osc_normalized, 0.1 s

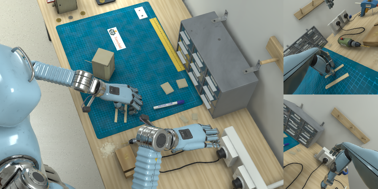R 590 -147 212, 0 0 -100, 100 0 0, 108, tips 16 23 126, 25 155 127, 7 155 127, -11 156 122, -28 156 103. L 472 147 19, 0 0 -100, -94 34 0, 12, tips 16 -74 126, 25 -103 127, 6 -103 127, -11 -104 122, -28 -107 106. Camera 178 -633 1484, 22 48 -85, 93 -37 3

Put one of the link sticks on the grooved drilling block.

[0.000, 0.000, 0.000, 0.000, 0.000, 0.000, -1.00, 0.000, 0.000, 0.000, 0.000, 0.000, 0.000, 0.000, 0.000, 0.000, 0.000, 0.000, 0.000, 0.000, 0.000, 0.000, -0.001, 0.003, 0.000, -0.004, -0.003, -0.001, 0.78, 0.000, 0.000, 0.000, 0.000, 0.000, 0.000, 0.000, 0.000, 0.000, 0.000, 0.000, 0.000, 0.000, 0.000, 0.000]
